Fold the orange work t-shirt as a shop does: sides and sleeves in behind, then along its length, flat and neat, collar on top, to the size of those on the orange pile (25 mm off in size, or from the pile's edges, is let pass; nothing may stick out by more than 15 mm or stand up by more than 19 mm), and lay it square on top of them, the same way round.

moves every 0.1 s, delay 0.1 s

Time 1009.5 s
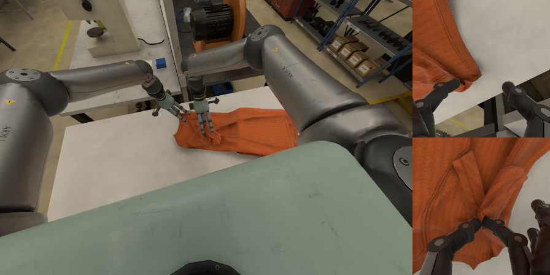C564 R498663352511592462527461412000t500491645i523578645m500507648r477578645e539554339 L452660371514598515415504552061t500540645i523397629m500461647r477397629e412554302

R500509508498498499500
R499505503
R501501500500500500500
hold
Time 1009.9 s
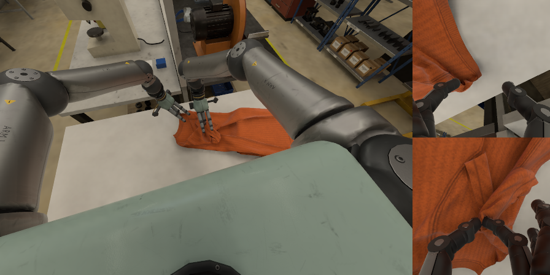C564 R498667356513590459528457414000t500492645i523578645m500507648r477578645e529560335 L453661371514598515415505552061t500540645i523397629m500461647r477397629e412554301

hold
R501499498
hold
hold
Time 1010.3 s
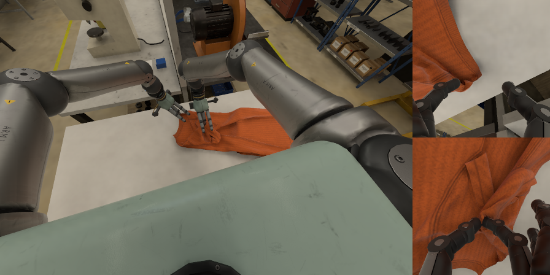C564 R498667356513590459528457414000t500492645i523578645m500507648r477578645e529560335 L452660372514598515415504552061t500540645i523397629m500461647r477397629e411554302

hold
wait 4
R501499500501500500500
R501499502502500501500
R501498503503500501500
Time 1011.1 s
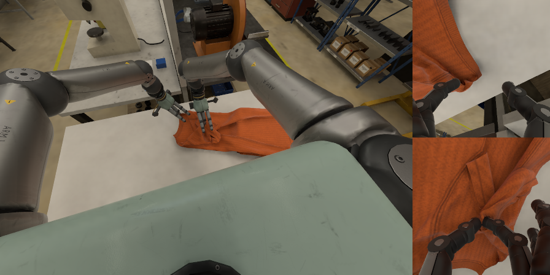C564 R498667357513591460528458414000t500492645i523578645m500507648r477578645e529560335 L452661371514598515415505552061t500540645i523397629m500461647r477397629e412554302

R502498504504500501500
R502499505505500502500
R502499505505500502500
R501499505505500502500
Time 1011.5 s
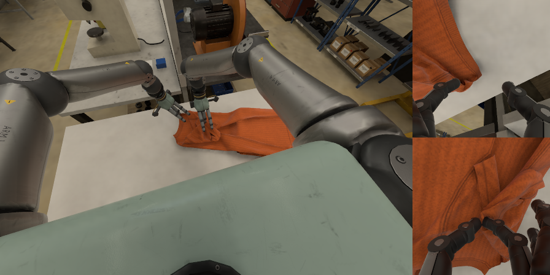C564 R499667359511593465529463411000t500492645i523578645m500507648r477578645e533558337 L452660371514598515415505552061t500540645i523397629m500461647r477397629e412554302

R501499506505500501500
R501500506505500501500
R501501506505500502500
R501503505504500502500
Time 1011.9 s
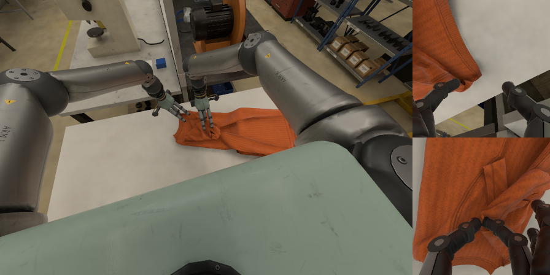C564 R499667363509596472529471409000t500492645i523578645m500507648r477578645e537557338 L452660371514598515415505552061t500540645i523397629m500461647r477397629e412554302

R502504505504500502500
R501504504504500501500
R501504503503500501500
R500502501502500501500
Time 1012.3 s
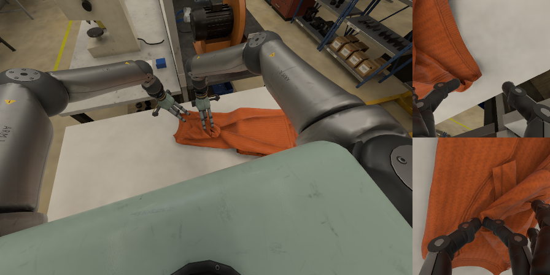C564 R499670366507597478530477408000t500492645i523578645m500507648r477578645e540557339 L452660371514598515415504552061t500540645i523397629m500461647r477397629e411554302

hold
hold
R501499499
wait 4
R500499497
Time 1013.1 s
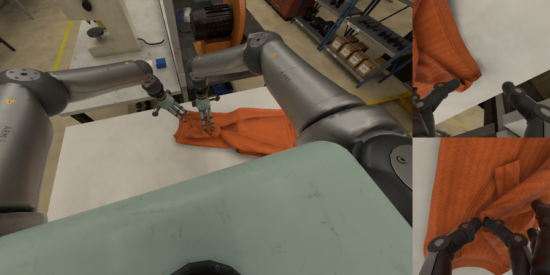C564 R499670366507597479530477407000t500492645i523578645m500507648r477578645e541557339 L452660371514598515415504552061t500540645i523397629m500461647r477397629e412554302

R500500494499500499500
R500500493498500499500
R499500492
R499500492498500500500
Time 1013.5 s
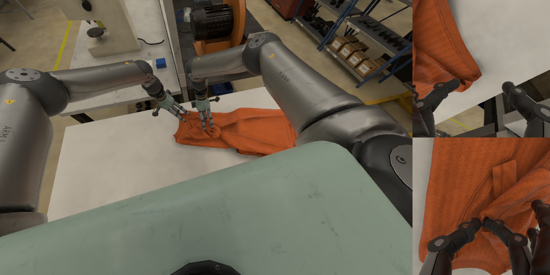C564 R499670364508597477530476408000t500492645i523578645m500507648r477578645e540558339 L452660371514598515415505552061t500540645i523397629m500461647r477397629e412554302

R500501492498500499500
R500501493
R500500494499500500500
R500499496499500500500
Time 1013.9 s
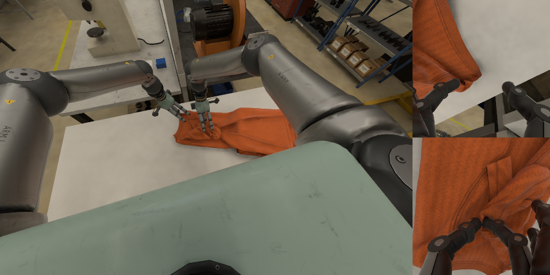C564 R499671362508596475530473408000t500492645i523578645m500507648r477578645e540558338 L452660371514598515415505552061t500540645i523397629m500461647r477397629e412554302

hold
R501499498
hold
hold
R500499500
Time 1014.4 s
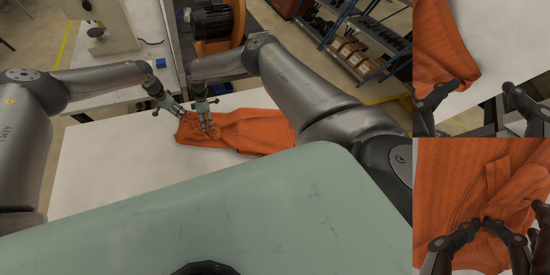C564 R499671361509596474530473409000t500492645i523578645m500507648r477578645e540558338 L452660371514598515415505552061t500540645i523397629m500461647r477397629e412554302

R499498501t500514492i500504498m500475485r500504498
Rt500499497i500513493m500495494r500512494
R500498501t500484500i500519489m500514498r500519489
R500498501t500481501i500517489m500519499
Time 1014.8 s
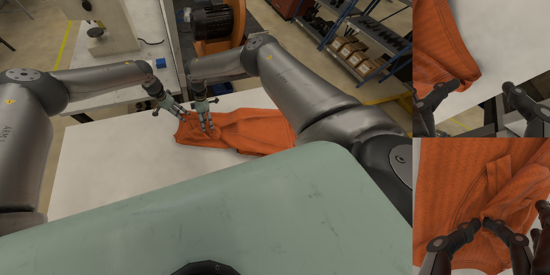C564 R498671362509596474530473409000t500491644i523585641m500508647r477585642e539558338 L452661371514598515415505552061t500540645i523397629m500461647r477397629e412554302

R499497501t500481501i500513491m500521501r500513491
R500497501t500490501i500508493m500511501r500509493
R500497501t500496500i500505496
R501494500501500500500
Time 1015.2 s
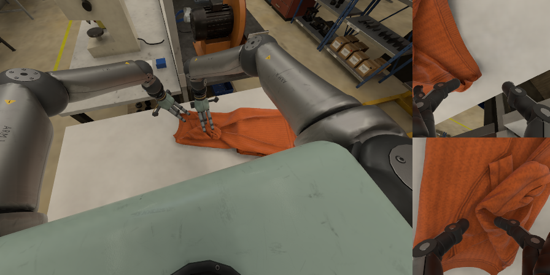C564 R498670363509596474530473409036t500473645i523601630m500527647r477601630e538558338 L452660371514598515415505552061t500540645i523397629m500461647r477397629e412554302

R502489499502500501500m500499500
R503486498503500501500
R503486498503500501500
R504486498503500501500
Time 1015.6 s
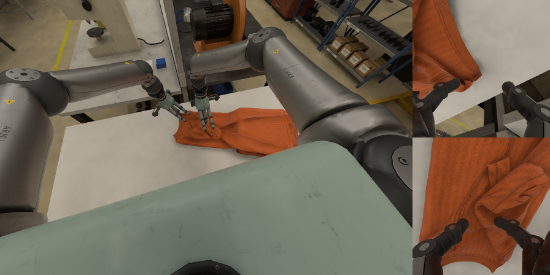C564 R499666363508597477530476408036t500472645i523603629m500526647r477602629e541555339 L452661371514598515415505552061t500540645i523397629m500461647r477397629e412554301

R504486498503500501500
R505488497504499501500
R505489496504498502500
R506490494504498502500
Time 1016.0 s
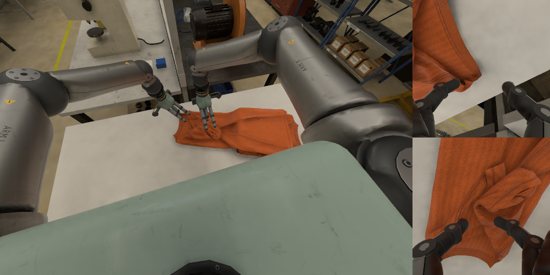C564 R500661363506598483531482407036t500472645i523603629m500526647r477602629e548550340 L452661371514598515415505552061t500540645i523397629m500461647r477397629e412554301

R507489492505498502500
R507490489505497502500
R507491488505497502500
R508493487505497502500
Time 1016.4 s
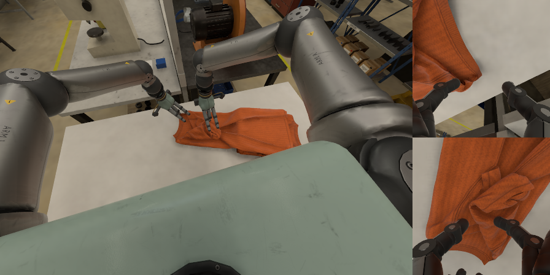C564 R503656359503600491536490407036t500472645i523603629m500526647r477602629e560545341 L452660371514598515415505552061t500540645i523397629m500461647r477397629e411554302

R508494486504498502500
R508495486504498501500
R508496486504498501500
R507498487503498501500
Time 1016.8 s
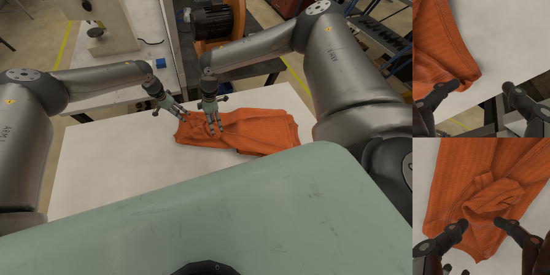C564 R506654354502600497539497408036t500472645i523603629m500526647r477602629e566543340 L452660372514598515415504552061t500540645i523397629m500461647r477397629e411554302

R506498488503499501500e509495499
R503499492502499501500
R501499497
hold
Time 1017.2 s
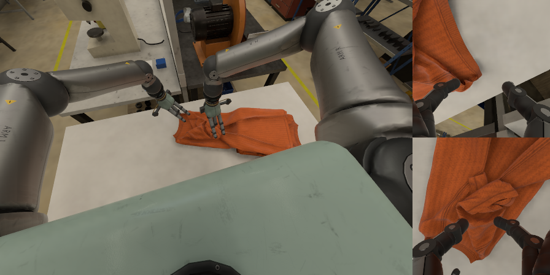C564 R508654351500600500541500409036t500472645i523603629m500526647r477602629e570542340 L452661372514598515415504552061t500540645i523397629m500461647r477397629e411554302

hold
hold
hold
R500499498
R499499498
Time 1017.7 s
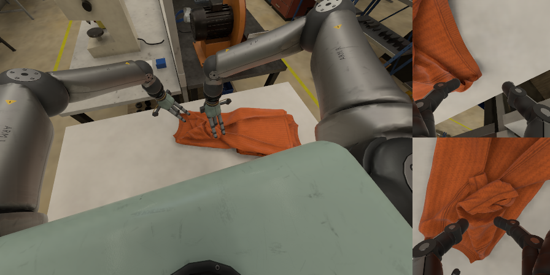C564 R508654351500600500541500409036t500472645i523603629m500526647r477602629e570542340 L452661372514598515415504552061t500540645i523397629m500461647r477397629e411554302

R499499498
hold
hold
R499499499500503500500t500498500m500502500
R499499500500507500500t500495500m500505500
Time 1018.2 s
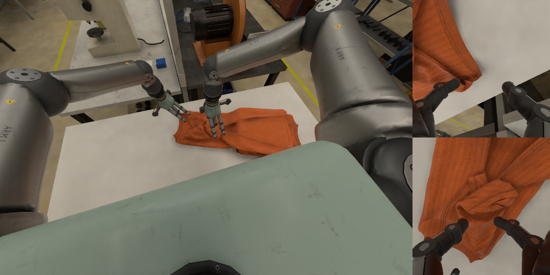C564 R508654351500600500540500408036t500472645i523603629m500526647r477602629e570542340 L452661372514598515415504552061t500540645i523397629m500461647r477397629e411554302

R499500500501509500500t500492500m500508500
R498501500501510500500t500489500m500510500
R498501499501510500500t500488500m500512500
R498501500501510499500t500487500m500512500
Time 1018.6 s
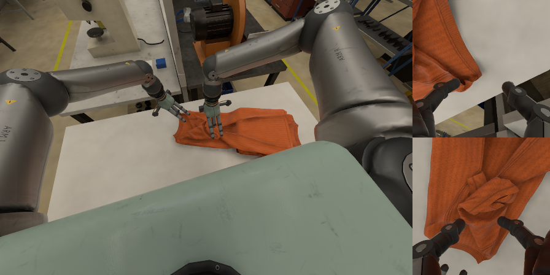C564 R508655351500600501529501404049t500466645i523603629m500533647r477602629e570543340 L452661372514598515415504552061t500540645i523397629m500461647r477397629e411554302

R498502500501511499500t500487500m500512500
R498503500501512500500t500489500m500510500
R498503500501513500500
R499503499501513500500
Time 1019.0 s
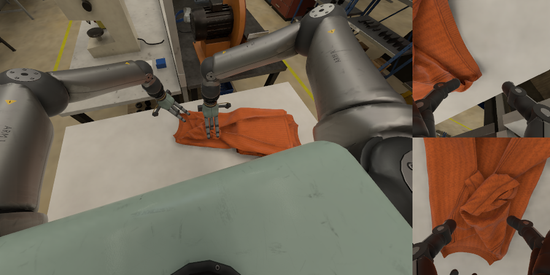C564 R507656352501600502513502401077t500452645i523603629m500547647r477602629e569545340 L452661372514598515415504552061t500540645i523397629m500461647r477397629e412554302

R499504499501513500500
R499505500501513500500
R499506500501513500500
R499506499501513500500
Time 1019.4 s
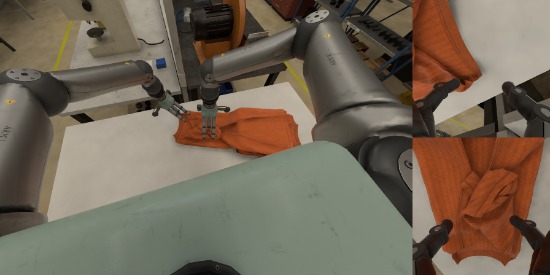C564 R506658352502600503490504401084t500448645i523603629m500550647r477602629e568549340 L452661372514598515415504552061t500540645i523397629m500461647r477397629e411554302

R499505499501513500500
R499506499501513500500
R500507498502513500500
R500508498502512500500e495506500
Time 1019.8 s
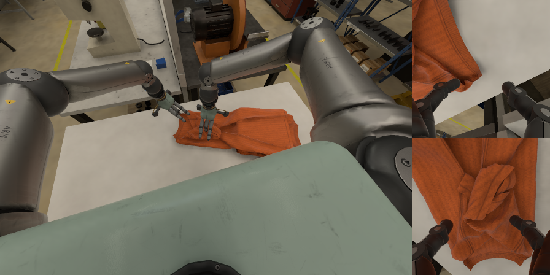C564 R506661352503600504473505404084t500448645i523603629m500550647r477602629e567551340 L452661372514598515415504552061t500540645i523397629m500461647r477397629e411554302

R500509499502511499500
R500510499502511499500
R500511498502511500500
R500512499502509500500
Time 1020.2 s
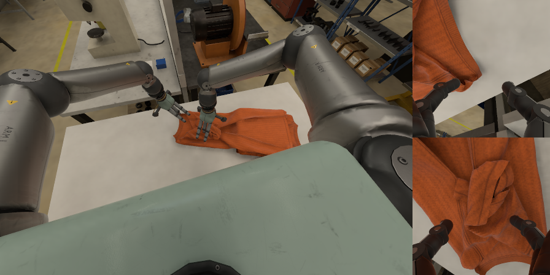C564 R506666352505600506456508410084t500448645i523603629m500550647r477602629e565555340 L452661372514598515415504552061t500540645i523397629m500461647r477397629e412555302

R500517499501505500500
R500519500
R503512503
R506503507
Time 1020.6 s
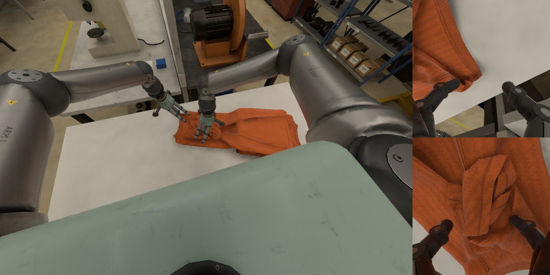C564 R506673352505600507449509415084t500448645i523603629m500550647r477602629e563560340 L452661372514598515415504552061t500540645i523397629m500461647r477397629e412555302

R508499509
R508499509
R508499509
R508499509
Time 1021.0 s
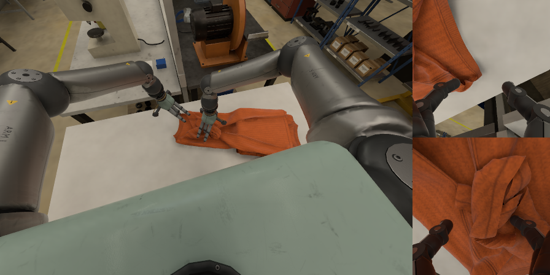C564 R509674356505600507449509415084t500448645i523603629m500550647r477602629e565560339 L452661372514598515415504552061t500540645i523397629m500461647r477397629e412555302

R508499509
R508499509
R508499509
R508499510
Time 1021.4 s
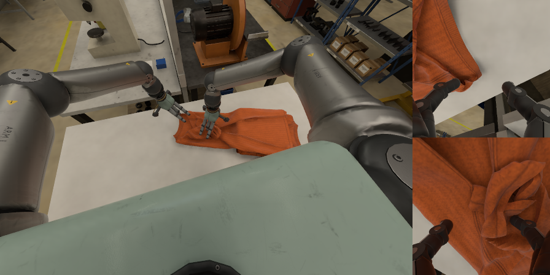C564 R513674360505600507449509415084t500448645i523603629m500550647r477602629e568560339 L452661372514598515415504552061t500540645i523397629m500461647r477397629e412555302

R507498510
R507498509
R508499509
R508499509
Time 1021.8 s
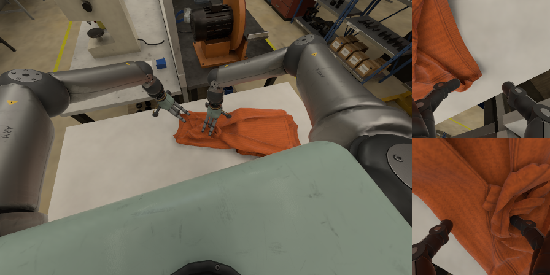C564 R516674365505600507449509415084t500448645i523603629m500550647r477602629e570559339 L452661372514598515415504552061t500540645i523397629m500461647r477397629e412555302

R508499509e499497501
R508499509
R507498509
R508498509
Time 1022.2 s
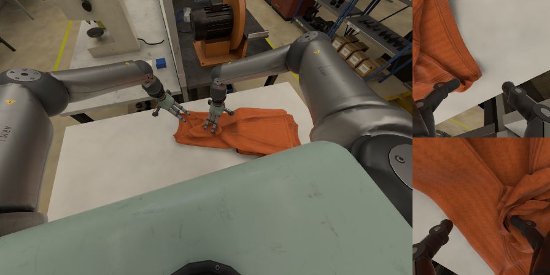C564 R519673369505600507449509415084t500448645i523603629m500550647r477602629e570557339 L452661371514598515415504552061t500540645i523397629m500461647r477397629e411554302

R508499509
R507499509
R507498509
R507498509
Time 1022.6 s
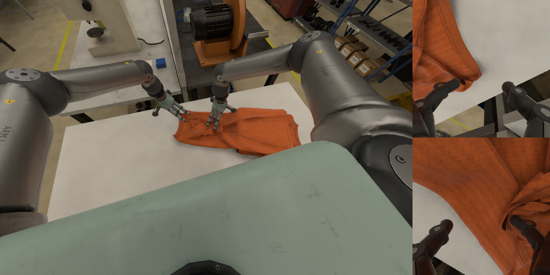C564 R523673374505600507449509415084t500448645i523603629m500550647r477602629e572557339 L452660372514598515415504552061t500540645i523397629m500461647r477397629e411554302

R507498509
R507497508
R504488505500499500500
R502479501500498500500
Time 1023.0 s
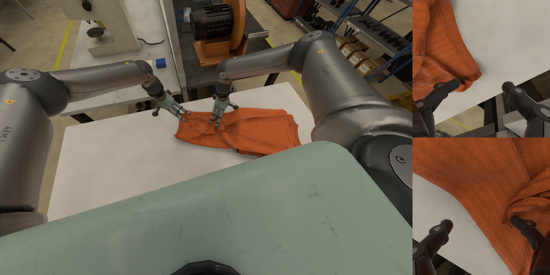C564 R526673378505600507449509415084t500448645i523603629m500550647r477602629e572557339 L452660372514598515415504552061t500540645i523397629m500461647r477397629e411554302

R500478499499493500500
R499483497499488500500
R498485497499486500500
R497485498498485500500
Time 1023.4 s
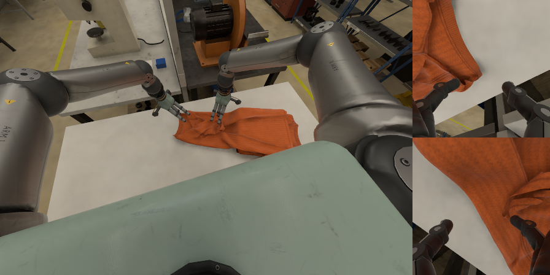C564 R526664378504600507460508409084t500448645i523603629m500550647r477602629e575550339 L452660372514598515415504552061t500540645i523397629m500461647r477397629e411554302

R496486498498484500500
R495488496498484500500
R495490495498484500500e494490502
R493490495498484500500
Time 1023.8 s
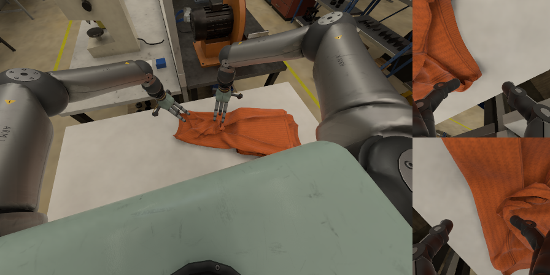C564 R525659378502600504483505402084t500448645i523603629m500550647r477602629e575546339 L452660372514598515415504552061t500540645i523397629m500461647r477397629e411554301

R492491496498484500500
R492494495498484500500
R492495495499485500500
R492496494499487501500
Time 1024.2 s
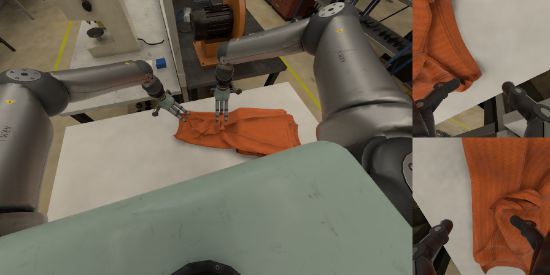C564 R522656376501600502507502400084t500448645i523603629m500550647r477602629e573543339 L452661372514598515415504552061t500540645i523397629m500461647r477397629e411554302

R492498495499489501500
R493498495499490500500
R496498497499494500500
R498499498
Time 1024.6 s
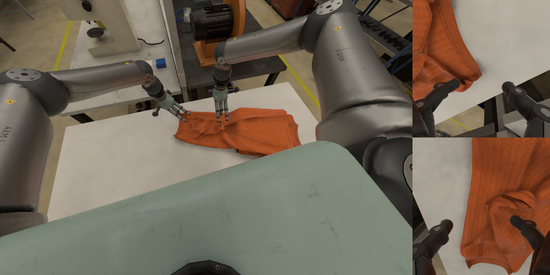C564 R519655375500600500522500403084t500448645i523603629m500550647r477602629e571542339 L452661371514598515415504552061t500540645i523397629m500461647r477397629e411554302

hold
hold
R500499498500504500500t500504500m500499500
R501499497500509500500t500507500m500495500
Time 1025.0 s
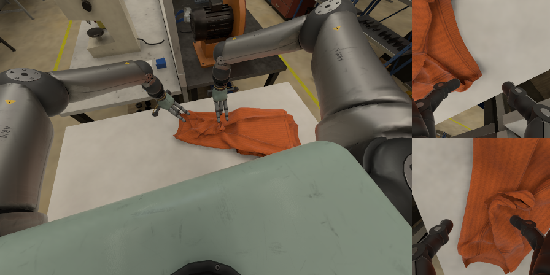C564 R518655375500600500523500403084t500448645i523603629m500550647r477602629e571543339 L452661371514598515415504552061t500540645i523397629m500461647r477397629e411554302

R501499496500511500500t500510500m500492500
R500499496500512500500t500510500m500489500
R501500495500513500500m500489500
R501500495500514500500t500505500m500488500
